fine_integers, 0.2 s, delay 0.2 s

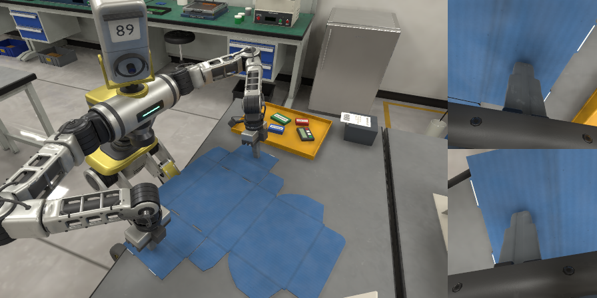R 356 -281 16, -13 0 -99, 0 100 0, 0. L 407 219 16, 18 0 -98, 0 100 0, 0. Base. Camera 752 -517 702, -43 64 -64, 83 56 1
35562,-28072,1600,7,-30119,17,0,40721,21854,1637,26,29630,3,0,0,0,0

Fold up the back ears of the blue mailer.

36809,-27732,984,4,-30076,20,49,41011,22282,1030,24,29670,1,49,6,0,0
